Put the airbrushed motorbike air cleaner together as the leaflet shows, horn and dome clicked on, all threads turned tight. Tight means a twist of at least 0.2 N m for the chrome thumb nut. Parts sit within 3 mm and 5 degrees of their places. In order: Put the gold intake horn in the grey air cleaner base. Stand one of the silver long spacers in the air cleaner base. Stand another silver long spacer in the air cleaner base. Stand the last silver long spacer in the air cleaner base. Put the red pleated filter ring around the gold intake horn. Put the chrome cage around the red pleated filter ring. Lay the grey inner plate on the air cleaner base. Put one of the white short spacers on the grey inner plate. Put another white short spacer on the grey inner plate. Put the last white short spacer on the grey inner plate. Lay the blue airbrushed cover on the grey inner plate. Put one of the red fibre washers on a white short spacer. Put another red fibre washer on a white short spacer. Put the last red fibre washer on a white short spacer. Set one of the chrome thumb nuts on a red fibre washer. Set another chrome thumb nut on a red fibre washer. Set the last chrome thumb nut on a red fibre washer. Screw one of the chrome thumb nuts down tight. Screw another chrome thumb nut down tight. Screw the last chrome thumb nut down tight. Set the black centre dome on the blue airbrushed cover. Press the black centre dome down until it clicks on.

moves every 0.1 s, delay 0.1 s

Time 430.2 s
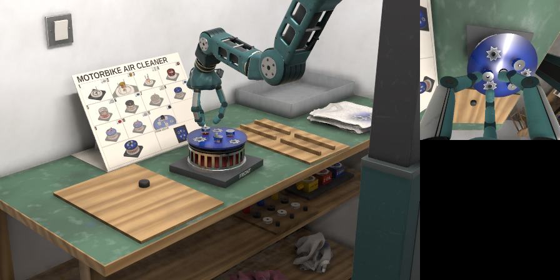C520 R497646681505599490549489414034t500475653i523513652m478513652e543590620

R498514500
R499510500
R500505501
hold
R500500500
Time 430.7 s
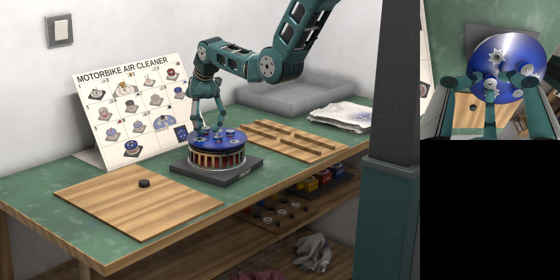C520 R496652681506599490549488414034t500475653i523513652m478513652e542589620

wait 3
Rt500506500i496498500m504498500
R500500500500502500500
R500500501500505500500t500506499i496498500
R500500501500511500500t500506500i496498500m504498500
R501500501499529500500t500501500i496498500m504498500
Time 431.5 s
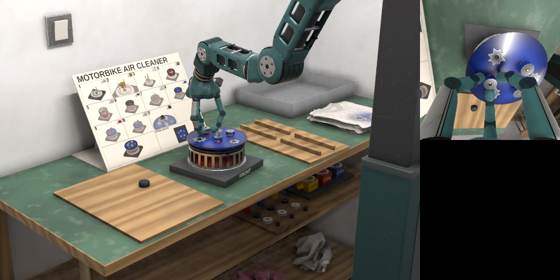C520 R496652681506599490546488412026t500480653i519511652m481511652e542589620

R501500501499547500500i496498500m504498500
R501500501500557500500t500505498i496498498m503498498
R502500500501558500500t500513495i489494494m512493494
R502500499501559500500t500519490i481489488m519489488
R501500499500559499500t500520490i479488487m522487486
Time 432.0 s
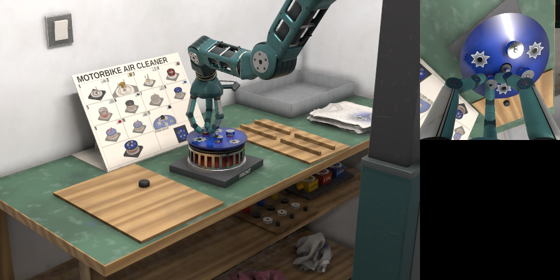C520 R497652682496599488472487405020t500482653i516509652m483510652e538586623

R501499499500559499500m522487486
R500499498500559500500t500518491
R500499498500559500500m522487486
R500499498500558500500m522487486
R499499498500559500500
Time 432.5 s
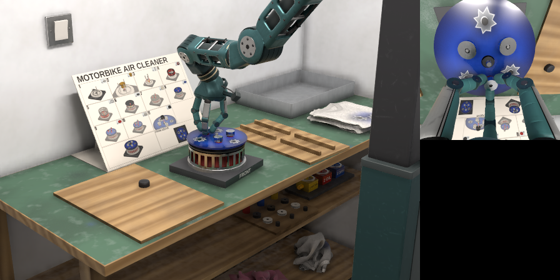C520 R497653681488599497404488476018t500484652i515509651m484509652e530578631

R499499498500559500500
R499499499500559500500
R499499499500558501500
R499499499500558501500
R498499499500558500500
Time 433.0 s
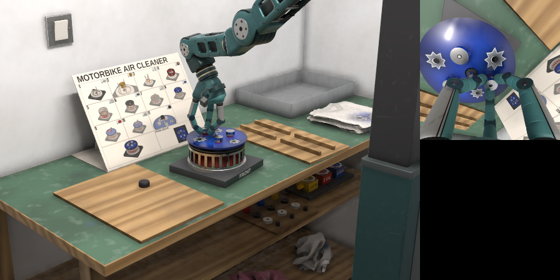C520 R497653681492599509430488571018t500484652i515509651m484509652e528570639

R498499499500559500500
R498499500500559501500i481489488m522486486
R499499500500559501500m522486486
R499499500500559501500m522486486
R499499500500559500500m522486486
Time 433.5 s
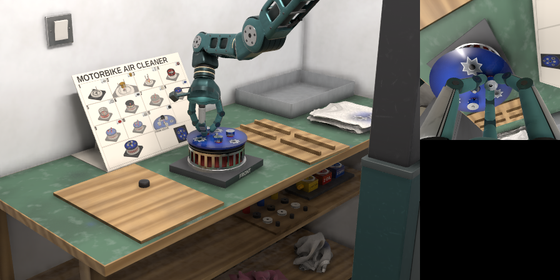C520 R496653681504599512525487596018t500484652i515509651m484509652e534575638

R499499501500559500500m522486486
R499499501500558500500m522486486
R500499501501559500500m522485486
R500499501501559500500m522485486
R500499500501559500500m522485486
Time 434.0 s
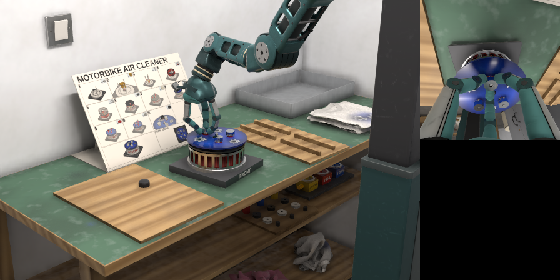C520 R496653681512599502595488527018t500484652i515509651m484509652e541584630

R501499500501559499500m521485486
R502499499501555499500m521485486
R501499499501535500500m521485486
R501499498501514500500m521485486
R501499498501503499500m521485486
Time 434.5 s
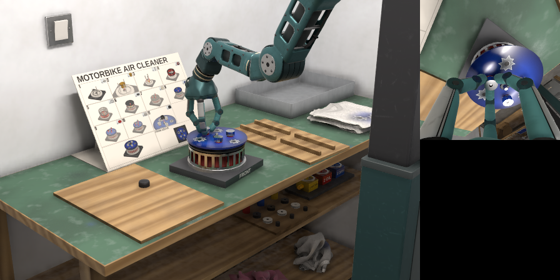C520 R496653682509599492579488440018t500484652i515509651m484509652e544589622

Rm521485486
Rm521485486
Rt500514493i485492492m516488490
R500499498500498499500t500505498i495497498m506496497
R500498498500497499500t500499500i501500500m499500500
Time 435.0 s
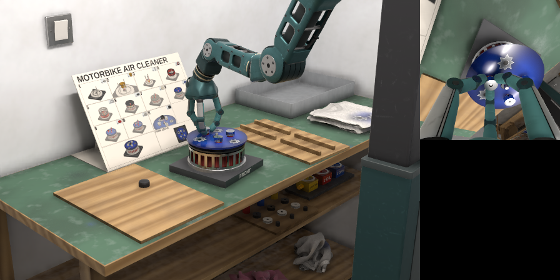C520 R496653682509599492578488438018t500484652i516509652m484509652e544589622

R500498498500494499500t500499500m499501500
R500499499500488499500t500499499i501500499m498501500
R500499499500470499500t500498499i501500499m498501500
R500499499500453499500t500494499i503502499m496502500
R499499499500443500500t500494500i504502500
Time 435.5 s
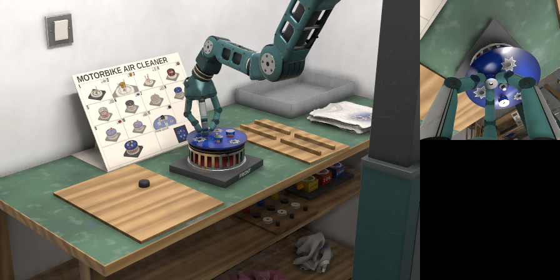C520 R496652681512599495592487464025t500480652i519511652m482511652e543588623

R499500499500442500500i504503500
R500500499500441500500i502501501
R501500499500441500500i500500501
R501500499499441500500
R501500499499442500500
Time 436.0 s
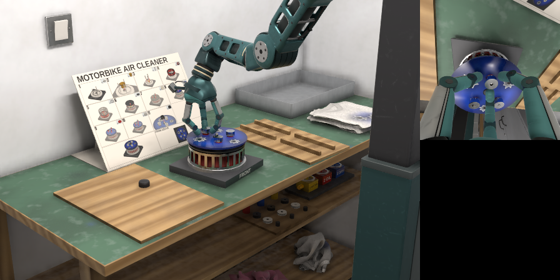C520 R496652681510599508578487561033t500475652i523513653m479512652e540583631

R501499499499442500500
R502499499500442500500
R502499500500441500500
R501500500499441500500
R501500501499441500500
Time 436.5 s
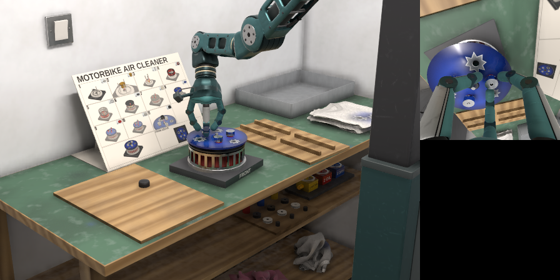C520 R497652681499599513487487598033t500475652i522513653m479512652e533574639

R501500501500442500500
R501500501500442500500
R501500500500442500500
R501500501500441500500
R500500501500441500500
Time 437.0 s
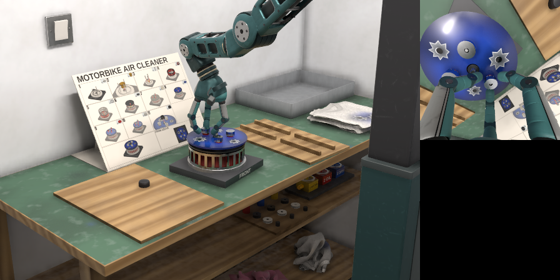C520 R497652681488599505409487539033t500475652i522513653m479512652e528572638

R500499502500441499500
R500500501500441499500
R499500501500441500500
R499501501500441500500
R499500501501442500500
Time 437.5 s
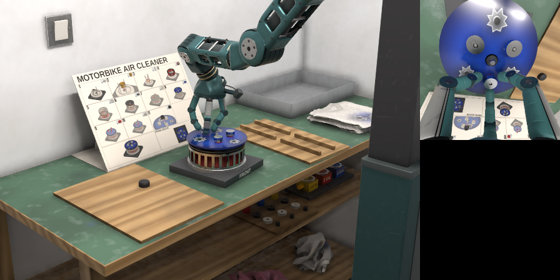C520 R497652682490599492420487441033t500475652i522513653m479512652e531580629

R499500500500442501500
R499500500500441501500
R499500500500441500500
R499501499500442500500
R500502498500445500500
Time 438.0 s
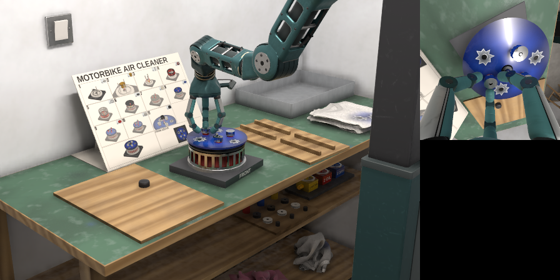C520 R496652682502599487510487401033t500475652i522513653m479512652e539587622

R500502499501465501500
R500501500501485501500
hold
hold
R501500500500502500500t500502501i497498500m502499501
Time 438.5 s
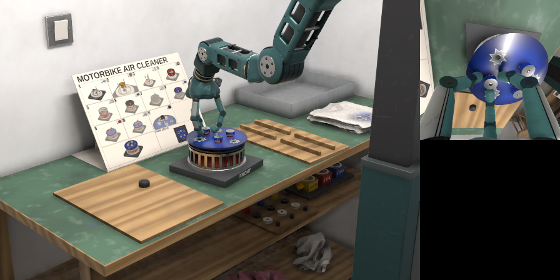C520 R496652681506599490550488414033t500475652i522513653m479512652e543589620

R502500500500503500500t500504501i495497500m503498501
R501500501500506500500t500505500m504498500
R501500501500511499500t500506500i495497500m505497500
R500500501499529499500t500506500i495497500m505497500
R501500501499546500500t500505500i495497500m501500500
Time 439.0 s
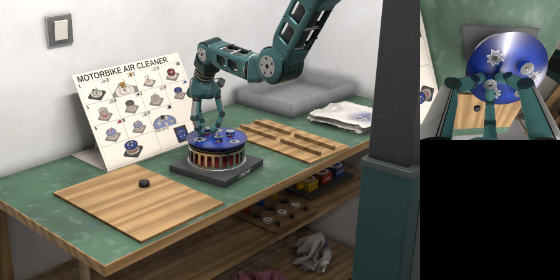C520 R496652681505599489538488408023t500481653i517510653m482510653e542589621

R502500501500557500500t500504498i495497497m505497497
R502501500501559499500t500510495i486492492m514492492
R502500500501559499500t500516491i478488486m523487486
R501500499500559500500t500518490i477487484m525486484
R501499499500559500500i477487485m524486485
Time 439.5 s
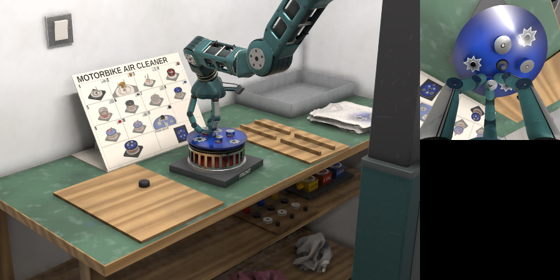C520 R497653682493599490445488418019t500483652i515509653m483510652e536585624

R501499499500559500500i477487485
R501499499500559500500
R501499499500559500500
R500499499500558500500
R500499499500559500500
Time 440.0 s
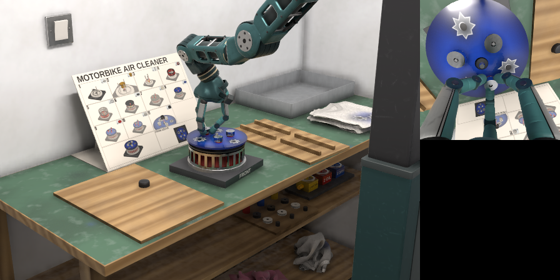C520 R497653681488599501401488506018t500484652i515509652m484509652e529576633

R500499499499559500500
R499499499499559500500
R499499499500559501500
R499499499500559501500
R499499499500559501500
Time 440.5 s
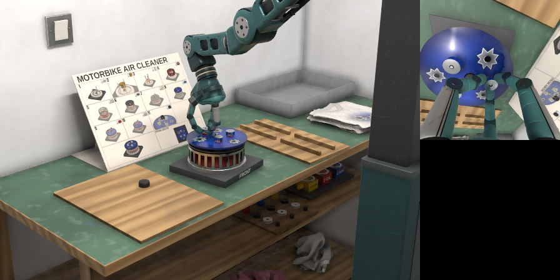C520 R497653681495599511455488588018t500484652i515509652m484509652e528570640

R499499500500559501500
R498499500501559501500
R499499500501560501500
R499499501501560501500i476487485m523488486
R499499501500559501500
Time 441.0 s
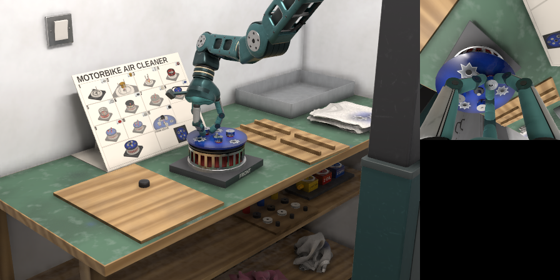C520 R496653681508599510553487584018t500484652i516509653m485509652e536577637

R499499502501559501500
R499499502501560501500i476487485m523488486
R500499502502560501500i476487485m523488486
R500499502502559501500t500516492i476487485m523488486
R501499501502559500500m523489486
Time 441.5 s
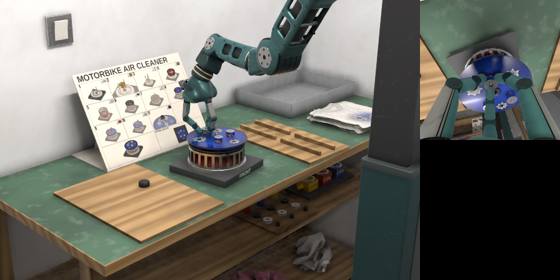C520 R496653681513599499599487497018t500484652i515509652m484509652e542586628

R502499501501555500500i476487484m523489486
R502499500501536501500i476487484m523489486
R502499500502515501500i475487484m523489486
R501499499502503500500i475487484m523489486
Ri475487484m523489486
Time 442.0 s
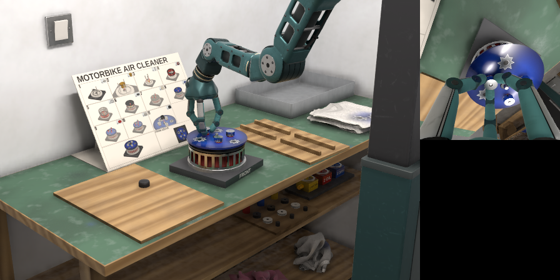C520 R496653681509599492578488439018t500483652i515509652m484509652e544589622

Ri475487484m523489486
Ri476487484m523489486
Rt500514493i480489488m519491489
R501499499500499500500t500505498i492496497m508496497
R501498499500498500500t500499500i501500500m499500500
R501498500500495500500t500499500
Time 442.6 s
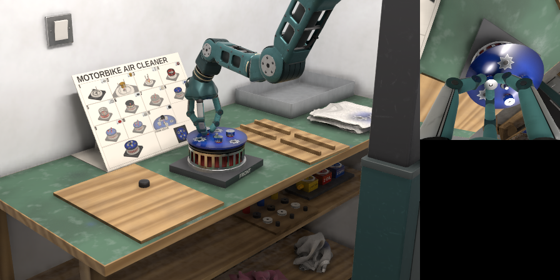C520 R496653681509599492578488439019t500483652i516509653m484509652e544589622

R500498500501489500500t500499499i501501499m499501499
R499499500501472500500t500499499i502501499m498501499
R499499499500454500500t500496500i505503500m496502500
R499499499500444500500t500494500i505503500m496502500
R499499500500442501500t500496500
